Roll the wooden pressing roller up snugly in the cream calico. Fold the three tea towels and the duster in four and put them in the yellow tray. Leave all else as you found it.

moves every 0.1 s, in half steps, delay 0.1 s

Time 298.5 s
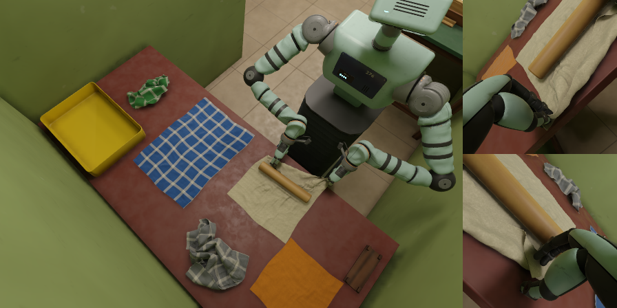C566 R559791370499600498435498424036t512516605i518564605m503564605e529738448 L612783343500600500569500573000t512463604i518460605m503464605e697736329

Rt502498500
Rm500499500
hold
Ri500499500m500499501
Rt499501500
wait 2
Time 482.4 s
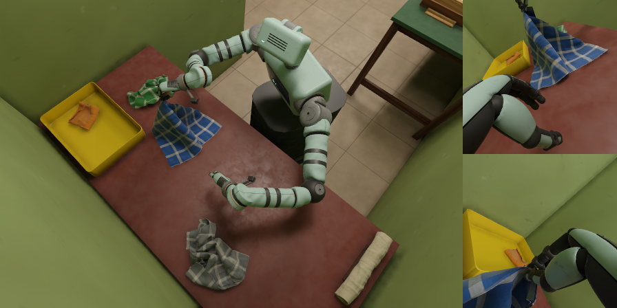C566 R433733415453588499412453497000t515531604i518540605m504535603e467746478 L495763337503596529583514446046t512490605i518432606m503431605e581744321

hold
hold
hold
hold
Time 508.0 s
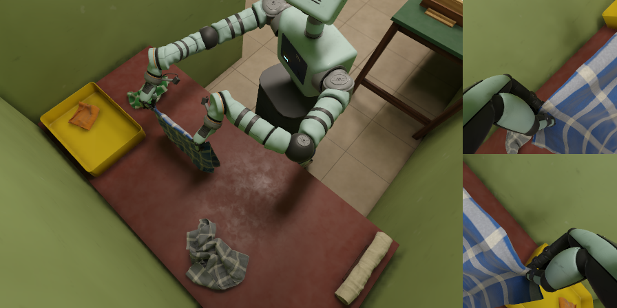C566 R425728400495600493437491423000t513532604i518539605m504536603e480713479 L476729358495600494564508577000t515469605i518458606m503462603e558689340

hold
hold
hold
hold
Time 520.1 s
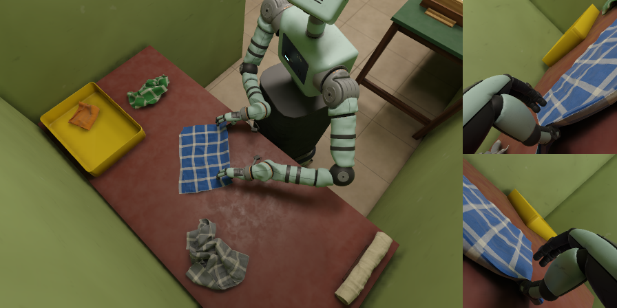C566 R495784413450587499413450498034t512516604i517563606m503562605e527771487 L497784347451587499587549503034t513484605i518437605m503438605e609741336

R521498502500498480500 L519498503500500480500e485448472
R531498503499498474500e521504492 L529498501499500474500
R537494504499500470500e524502488 L537494502499500470500
R535488504501498469500e522500486 L537486504500500467500
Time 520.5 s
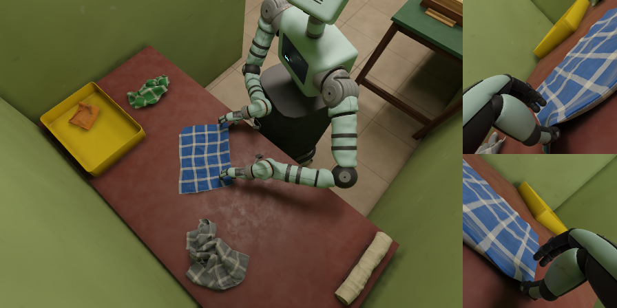C566 R500785413464593499407464497034t512516604i517563606m503562605e531772487 L502785347464593498593536503034t513484605i518437605m503438605e607731331

R527480505503496471500e512500486 L533478502502500467500
R507468507504488477500e488494492 L521466502501498471500
R488454510502476486500e460490505 L509454503500494478500
R474448515501470492500e449488513 L503446504501492484500
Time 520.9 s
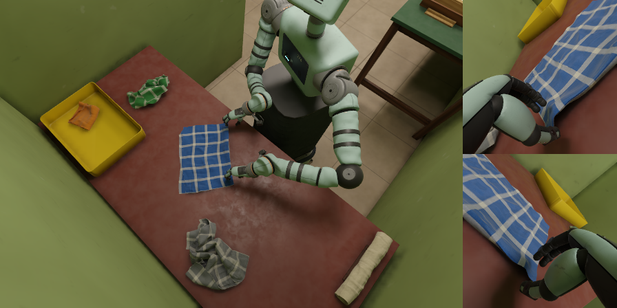C566 R505781414484599499402484492034t512516604i517563606m503562605e533772484 L509781347486599499599514504034t513484605i518438605m503438605e604716327

R469446518501472494500e453488512 L501444506502492487500
R468446516501474494500 L499444508503490491500
R466448516501474496500 L497444509501490496500
R464450516501476496500 L496446511501490496500
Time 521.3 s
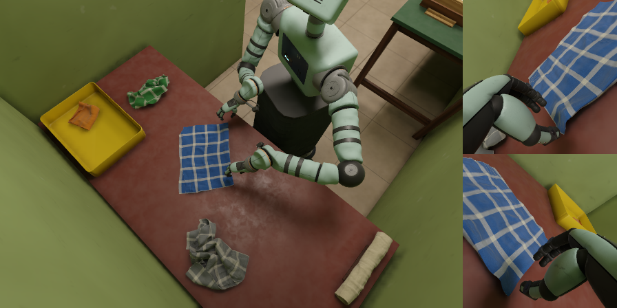C566 R499770416491600497405491470034t512516604i517563606m503562605e523769487 L510770348496600500599504511034t513484605i518438605m503438605e602708325

R461452519501478496500 L495446515501488496500
R459452519500480498500e458480505 L491448520500488498500
R459456519500482498500e442472514 L489450520500488498500
R461458519502482500500e433464522 L490452522500490498500
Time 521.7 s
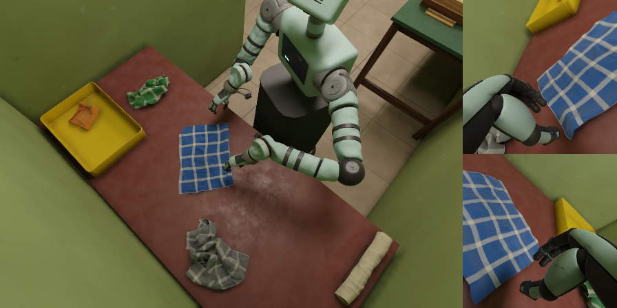C566 R490759420495600497411494454034t512516604i517563606m503562605e516766488 L508758350499600500598501520034t513484605i518438605m503438605e599703325

R462462517500486500500e434460528 L490458522500490498500
R470470513500490500500e448466525 L491466520500490500500
R478480512500494502500 L495476515498494500500
R487486508500496502500 L497484509
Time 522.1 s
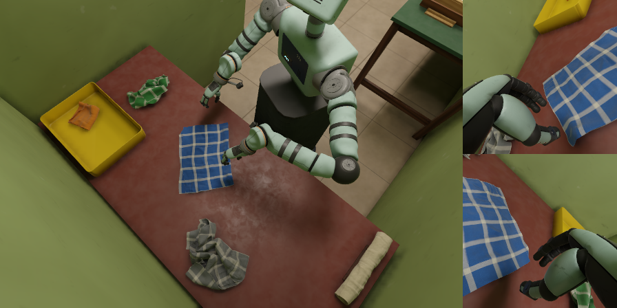C566 R482752423496600497417495444034t512516604i517563606m503562605e503758493 L506750355500600500596500528034t513484605i518438605m503438605e594700325

hold
L501496504
hold
hold
hold
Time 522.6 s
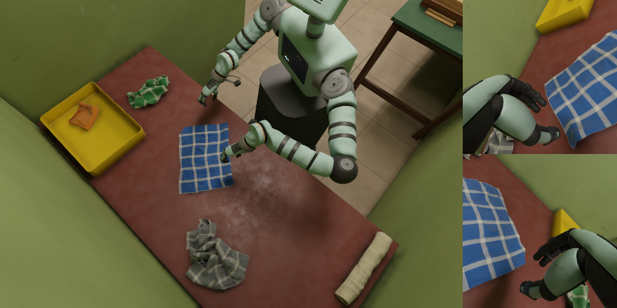C566 R480751424495600497418494443034t512516604i517563606m503562605e501757494 L505748356500600499596500528034t513484605i518437605m503438605e593700326

hold
B500496506
B500488516
B500479527
B500471537
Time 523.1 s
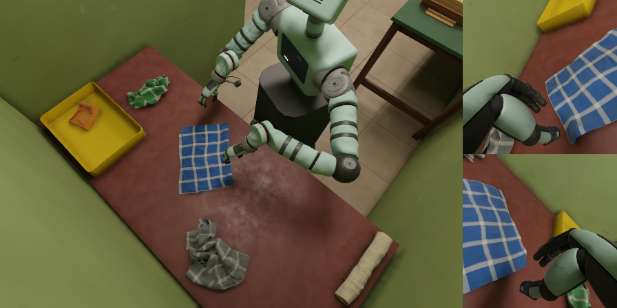C566 R480751422495600497420494440034t512516604i517563606m503562605e499757494 L508749355500600500595500532034t513484605i518437605m503438605e595700328

B500463547
B501457556
B501452563
L500498500 B502447569
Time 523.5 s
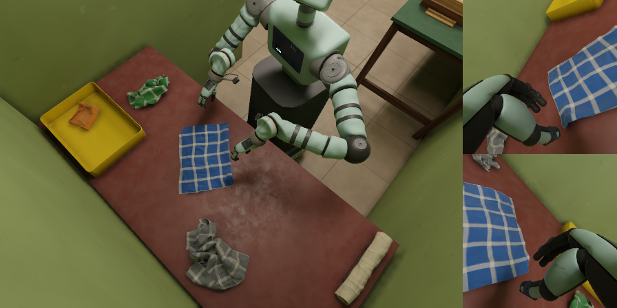C566 R479751422495600496430494429034t512516604i517563606m503562605e488757495 L516748359500600499589500546034t513484605i518438605m503438605e606700343

L500498502500498500500 B502444574
B502442576
L498496502 B502441576
B502442575
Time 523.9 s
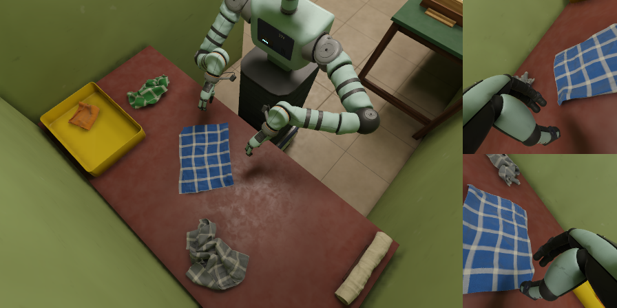C566 R479751418496600495448494415034t512516604i517563606m503562605e471757492 L529748367500600500575500566034t513484605i518438605m503438605e620700371

B502444574
B502447569
B502451563
B501457556
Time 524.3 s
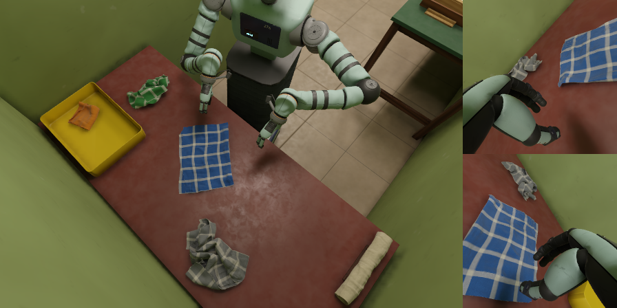C566 R478751416498600494468494405034t512516604i517563606m503562605e455757485 L539748376500600500559500581034t513484605i518438605m503438605e627700401

B501463548
B500471539
B500479528
B500487517
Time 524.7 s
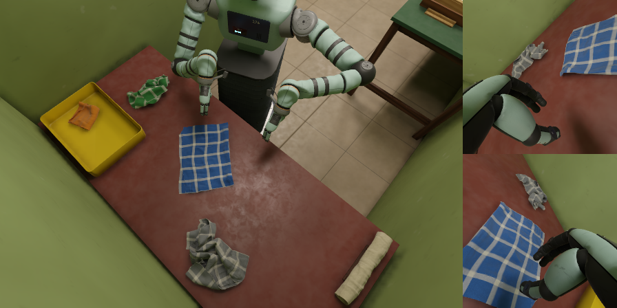C566 R478751414499600494483494402034t512516604i517563606m503562605e443757478 L544748383501600500547500588034t513484605i518438605m503438605e627700424

hold
hold
hold
hold
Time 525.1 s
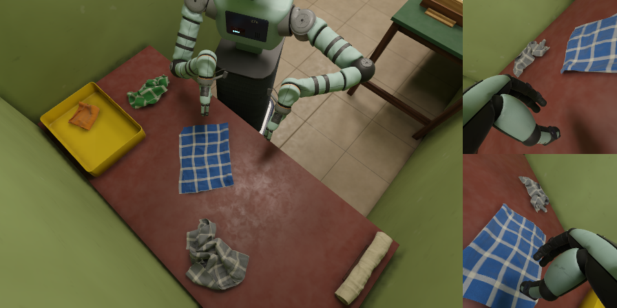C566 R479751413499600494484494401034t512516604i517563606m503562605e443757477 L545748384500600500546500589034t513484605i518438605m503438605e627700426

hold
hold
hold
hold
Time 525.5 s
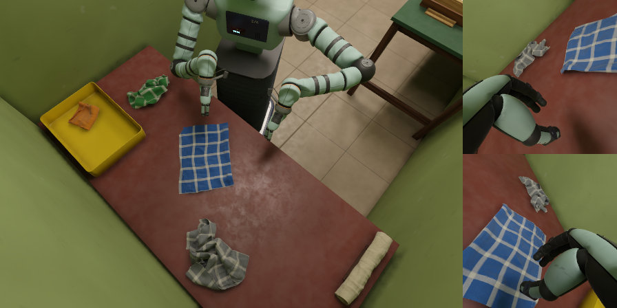C566 R479751413499600494484494402034t512516604i517563606m503562605e443757477 L545748384500600500546500589034t513484605i518438605m503438605e627700425

R498496500 L498498502m500499500
R492498491t500494500i500506500m500506500 L486500502500496500500t500506500i500494500m500494500
R482500479502500500500t500489500i500511500m500511500 L472502503500490500500t500511500i500489500m500489500
R471506462504498499500 L453508500500484500500
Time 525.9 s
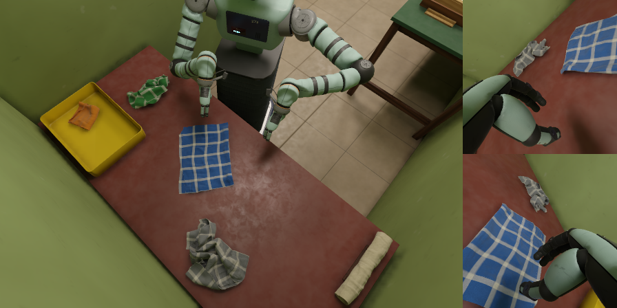C566 R478751411498600495484494401040t512513604i517566606m503565606e442757477 L543749384500600500544500590039t513486605i518435605m503434605e626701425

R461512450 L437516501500478500500
R455518439504496497500 L427524499500474500500
R451524431504492497500 L420532498498472500500
R451530431502490500500 L418536498498470500500
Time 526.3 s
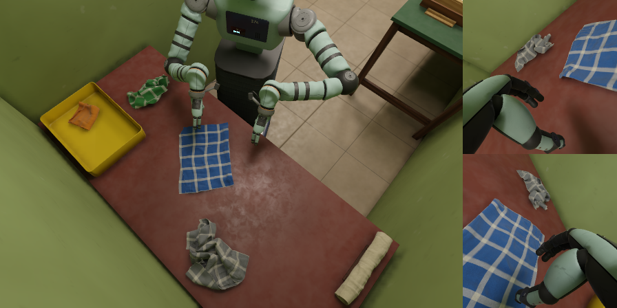C566 R469755399500600499487499401056t512505604i517573606m503573605e437752474 L529754383500600501527499596055t513494605i518427605m503427605e612706416

R452536435502490500500 L418540498498470500500
R456540437500488500500 L422544497498472500500
R459544438498484500500 L426548495500472502500
R462548444498476500500 L428552492500472502500
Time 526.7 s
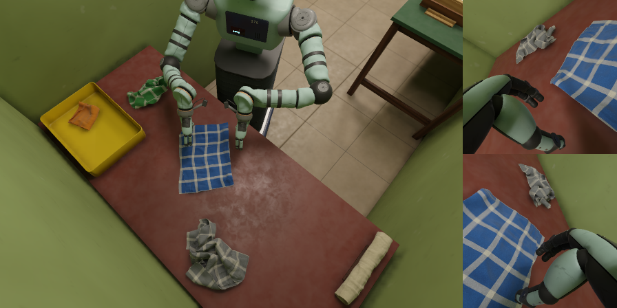C566 R459764384500600501496501400056t512505604i517573606m503573605e434747471 L511764381500600500505500600055t513495605i518427605m503427605e590713410

R465554449498474500500 L434556493498474500500
R477560461498480498500 L450558494498480500500
R490560477498486498500 L471560497498488500500
R499548492 L490548500
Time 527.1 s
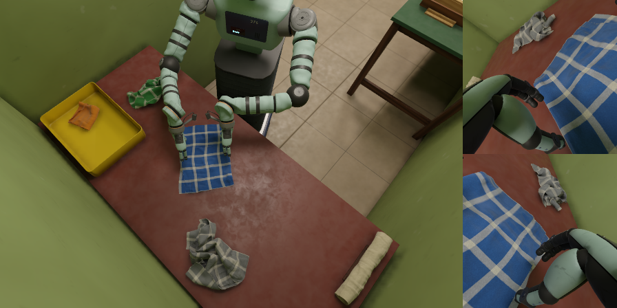C566 R453777373500600501512501401056t512505604i517574606m503573605e435743468 L498777379501600500487500599056t513495605i518427605m503427605e570721412

R502532502 L500532502
R505516503 L502516502500500502500
hold
hold
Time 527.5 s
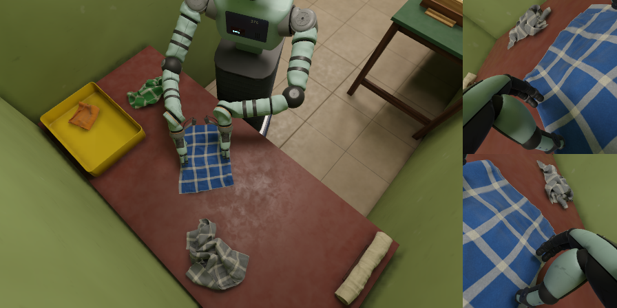C566 R453784373500600500514500401056t512505604i517573606m503573605e436745468 L497784379500600500486500599056t513495605i518427605m503427605e567726414

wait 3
R503496504 L504496501
hold
hold
L500498502
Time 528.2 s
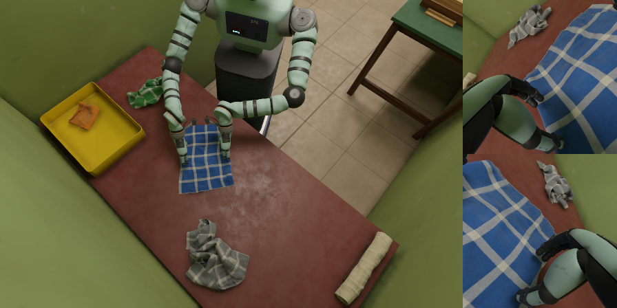C566 R453784373500600500513500401056t512505604i517573606m503573605e436745468 L497784379500600500486500599056t513495605i518427605m503427605e568726414

hold
R502498502 L500498502
R502508502 L500508502
R500518502500498502500 L501520504
R498524502 L503524504
R499522504 L500522502
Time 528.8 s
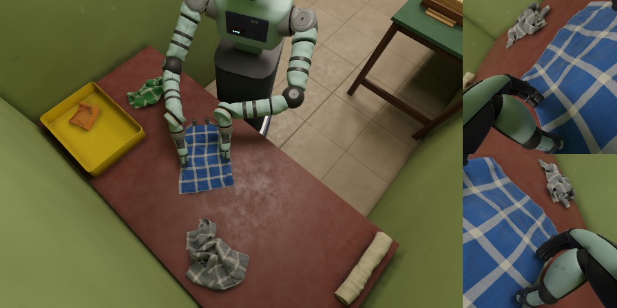C566 R453786373500600500514500401056t512505604i517573606m503573605e437745468 L497786379500600500486500599056t513495605i518427605m503427605e567727414

R501512504 L500512502
hold
hold
hold
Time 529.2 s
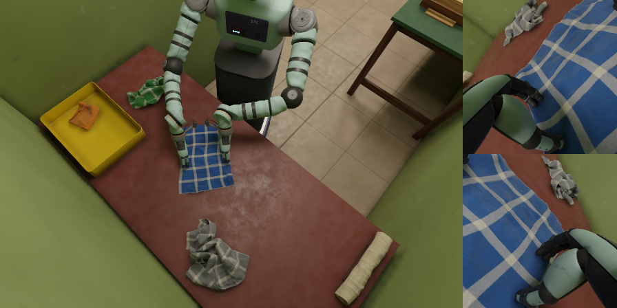C566 R453790373499600500514500401056t512505604i517573606m503573605e438746468 L497790379500600500486500599056t513495605i518427605m503427605e566729415

R502500502 L500500502
R502502502
R500502502 L503500504m501500501
R500502502
R500502502 L502500502
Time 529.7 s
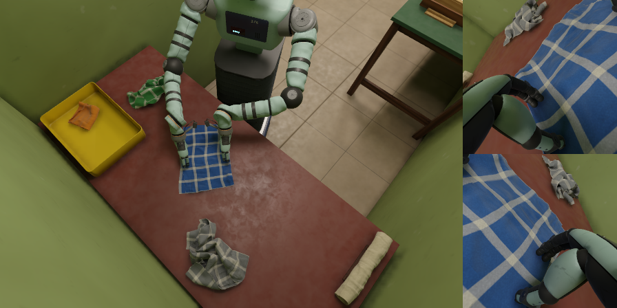C566 R453791373500600500514500401056t512505604i517573606m503573605e438746468 L497790379500600500486500599056t513495605i518427605m503426605e566729415

R500504502m500501500
R500504502500500500500 L500502502m499500500
hold
Rt501500500
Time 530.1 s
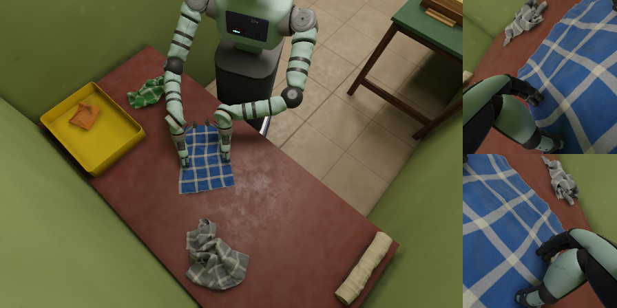C566 R453791373500600499514500401056t512505604i517573606m503573605e438746468 L497790379500600500486500599056t513495605i518427605m503426605e566729415

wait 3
Rt500506501i500496500m500495501 Lt500496500i500505500m500505500
L500502500
Rt500505500 Lt500496500i500505500m500505500
Ri500496500m500495500 Lt500496500i500505500m500505500
